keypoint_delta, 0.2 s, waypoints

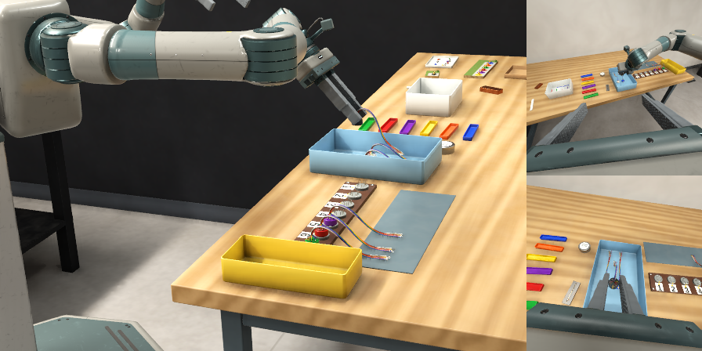R 180 580 1877, 61 74 -29, -44 0 -90, 24. L -109 371 2210, 64 54 -56, -60 -11 -79, 128. Camera 1492, -2 35 93, 100 5 0

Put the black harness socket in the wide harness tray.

R500514500490500478511500521 L500500500500500500500500500
